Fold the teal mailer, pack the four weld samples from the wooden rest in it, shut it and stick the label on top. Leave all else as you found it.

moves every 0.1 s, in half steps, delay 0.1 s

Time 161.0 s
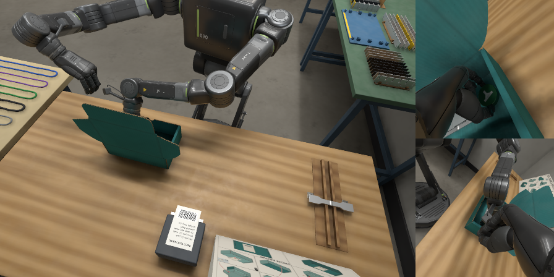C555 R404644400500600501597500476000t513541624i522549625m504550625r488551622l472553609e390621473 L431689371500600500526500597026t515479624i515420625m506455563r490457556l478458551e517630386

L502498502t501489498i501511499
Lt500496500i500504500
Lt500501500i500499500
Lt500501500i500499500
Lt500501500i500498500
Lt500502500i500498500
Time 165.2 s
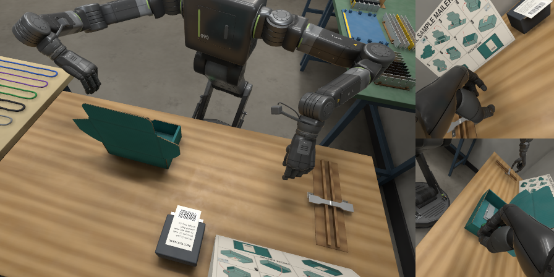C555 R404644400500600501597500476000t513541624i522549625m504550625r488551622l472553609e390622473 L572661328500600500524500597021t515478624i515429625m506456575r490460566l479461560e638609402

L610500461
L610502461500498498500
L610502459
L608510460
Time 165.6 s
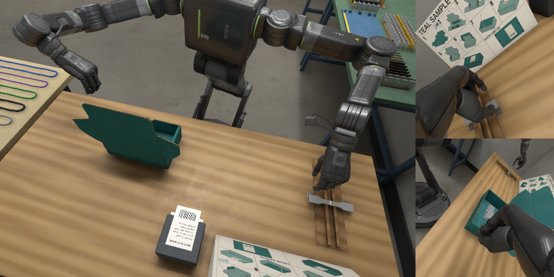C555 R404644400500600501597500476000t513541624i522549625m504550625r488551622l472553609e390622473 L595662320500600500524500597021t515478624i515429625m506456575r490460566l479461560e642608410

L604520460
L583540469
L556554480
Ri500502500 L527542490
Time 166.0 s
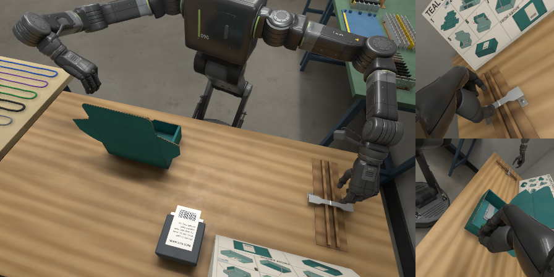C555 R404644400500600501597500476000t513541624i522549625m504550625r488551622l472553609e390622473 L614668313500600500524500597021t515478624i515429625m506456575r490460566l479461560e642608410

Ri500502500 L508516499
L498500502
hold
hold
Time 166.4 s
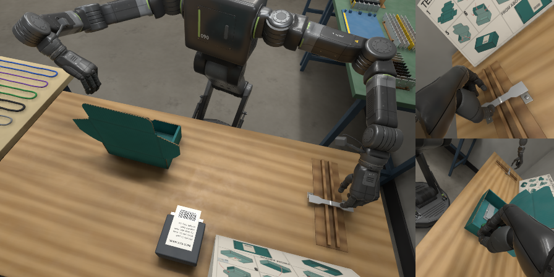C555 R404644400500600501597500476000t513541624i522549625m504550625r488551622l472553609e390622473 L617672312500600500523500597021t515478624i515429625m506456575r490460566l479461560e642608409

hold
hold
L494498503
hold
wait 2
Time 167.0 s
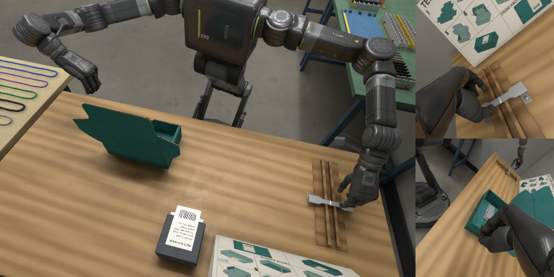C555 R404644400500600501597500476000t513541624i522549625m504550625r488551622l472553609e390622473 L616672312500600500523500597021t515478624i515429625m506456575r490460566l479461560e642608409

L498524502
L498548502
L498556502500498500500
L498546502
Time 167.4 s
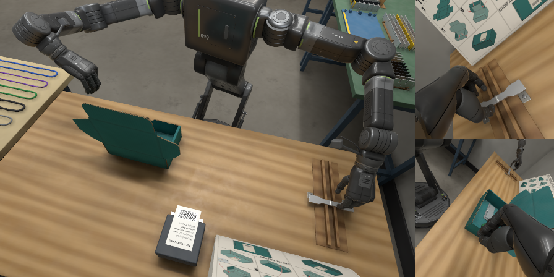C555 R404644400500600501597500476000t513541624i522549625m504550625r488551622l472553609e390622473 L616677312500600500523500597021t515478624i515429625m506456575r490460566l479461560e641609408

L498536502
L498528502
L498516502
hold
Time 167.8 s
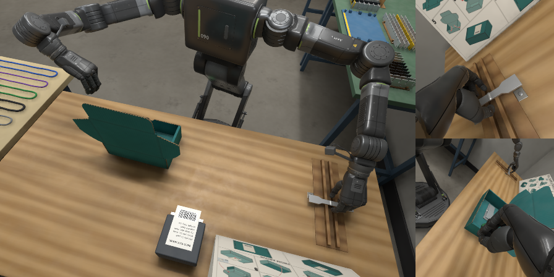C555 R404644400500600501597500476000t513541624i522549625m504550625r488551622l472553609e390622473 L616686312500600500523500597021t515478624i515429625m506456575r490460566l479461560e640610406

hold
Lt500498500i500503500
Lt500495500i500505500
Li500505500
Lt500496500i500505500
